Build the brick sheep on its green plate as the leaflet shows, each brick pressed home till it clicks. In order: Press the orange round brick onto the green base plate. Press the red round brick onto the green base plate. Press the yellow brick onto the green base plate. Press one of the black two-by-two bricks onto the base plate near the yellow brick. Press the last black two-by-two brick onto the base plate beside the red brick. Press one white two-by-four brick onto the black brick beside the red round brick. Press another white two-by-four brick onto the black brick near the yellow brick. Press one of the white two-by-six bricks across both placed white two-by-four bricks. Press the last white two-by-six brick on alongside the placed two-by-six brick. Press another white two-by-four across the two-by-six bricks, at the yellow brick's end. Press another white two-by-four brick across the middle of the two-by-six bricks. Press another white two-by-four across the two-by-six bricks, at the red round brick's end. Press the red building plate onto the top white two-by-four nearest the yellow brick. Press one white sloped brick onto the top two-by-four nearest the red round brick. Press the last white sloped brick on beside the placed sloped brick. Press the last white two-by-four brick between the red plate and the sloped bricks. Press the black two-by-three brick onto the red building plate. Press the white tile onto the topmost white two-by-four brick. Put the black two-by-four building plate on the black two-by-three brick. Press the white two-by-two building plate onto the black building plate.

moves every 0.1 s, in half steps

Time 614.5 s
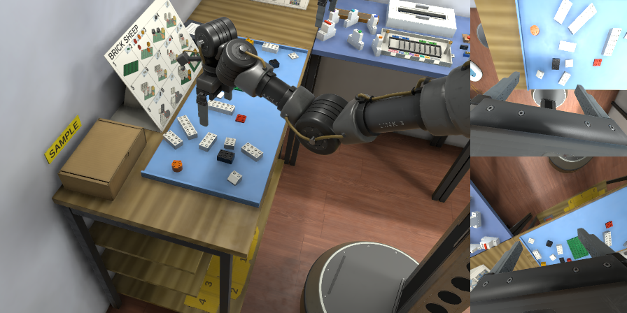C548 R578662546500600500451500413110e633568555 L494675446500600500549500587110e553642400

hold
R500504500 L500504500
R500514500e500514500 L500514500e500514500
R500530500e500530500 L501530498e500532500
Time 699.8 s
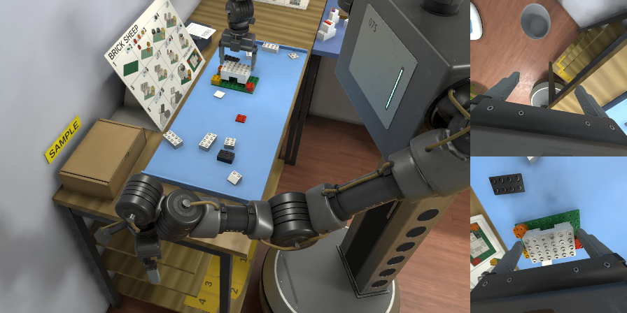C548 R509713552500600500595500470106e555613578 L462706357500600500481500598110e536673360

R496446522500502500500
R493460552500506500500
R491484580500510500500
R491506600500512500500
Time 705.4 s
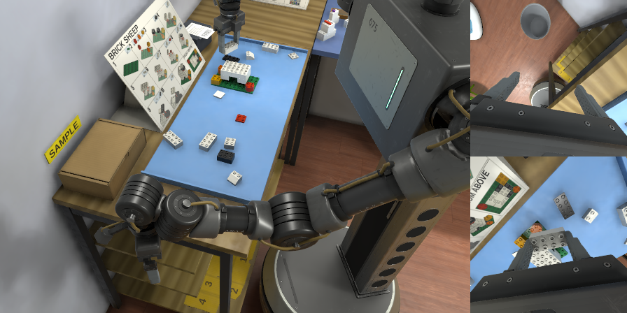C548 R501705566500600500568500574062e555611578 L462706357500600500481500598110e536673360

R499486451500458500500
R499486451500460500500
R499492451500460500500
R500508453498464499500
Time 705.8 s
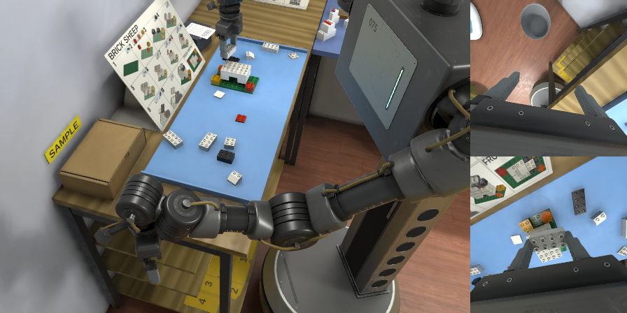C548 R501703557500600500547500588062e553611577 L462706357500600500481500598110e536673360

R500526458498468499500
R499532473500480500500
R499528488e485498495
R501516498
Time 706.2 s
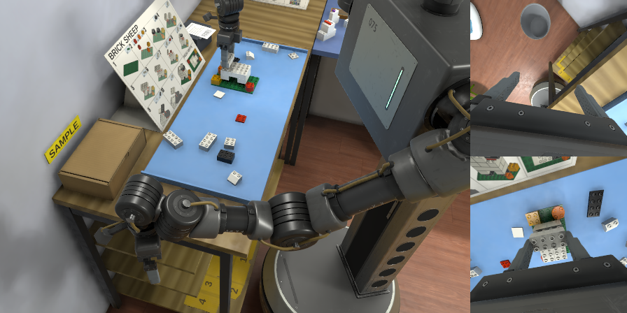C548 R501708550500600500530500595062e548612575 L462706356500600500481500598110e536673360

hold
hold
hold
hold
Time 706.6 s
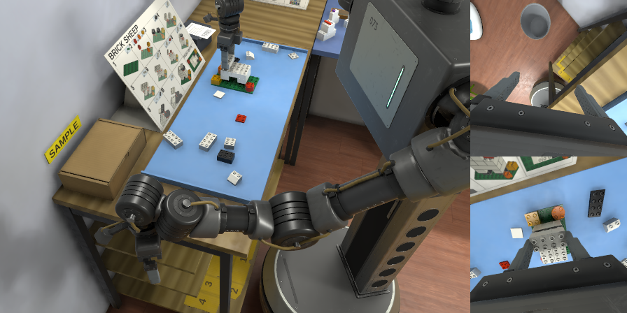C548 R501709550500600500530500595062e548611575 L462706356500600500481500598110e536672360

R500504500
R503508499
R503510499
R500508500
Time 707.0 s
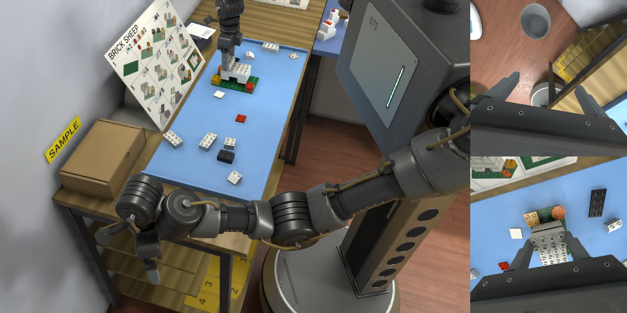C548 R501710550500600500530500595062e548612575 L462706357500600500481500598110e536672360

hold
R500502500
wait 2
R497502501
R494502499
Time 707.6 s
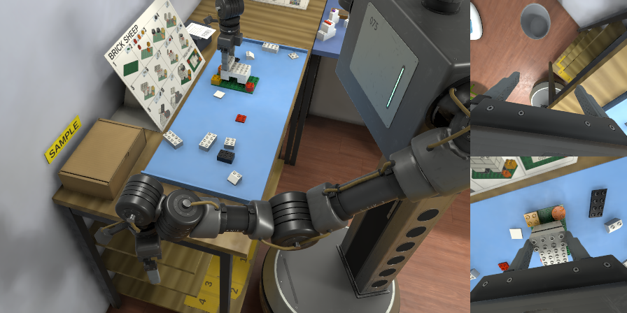C548 R501710550500600500530500595062e548612575 L462706356500600500481500598110e536672360

hold
R496504500
R498508499
R500514500
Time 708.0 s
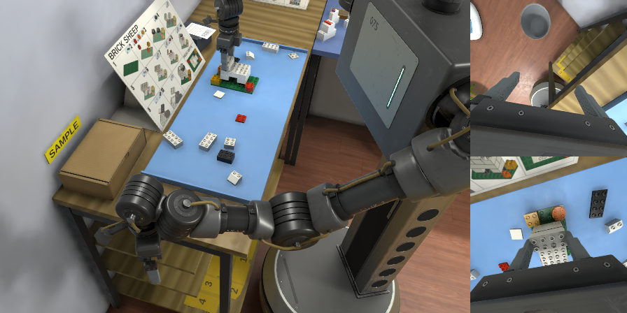C548 R501711550500600500530500595062e547612575 L462706356500600500481500598110e536672360

R500524500
R502530501
R502530501
hold
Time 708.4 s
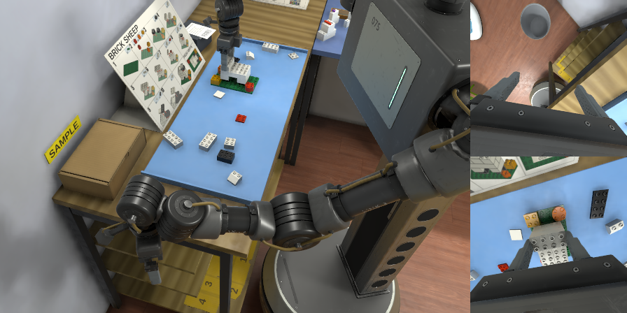C548 R501711550500600500530500595062e547612575 L463706356500600500481500598110e536672360

hold
hold
R500518500
R502508501
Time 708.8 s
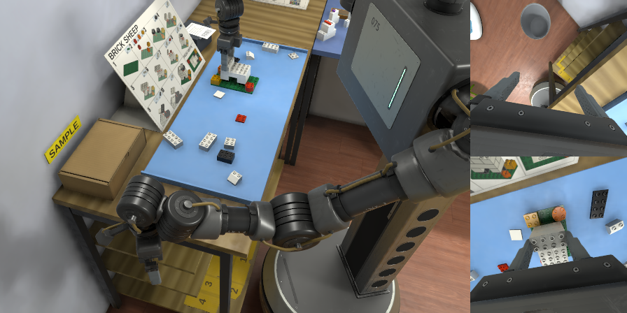C548 R501711550499600501530500595062e547612575 L463706356500600500481500598110e536672360

R500502500
R500498500498500499512
hold
hold
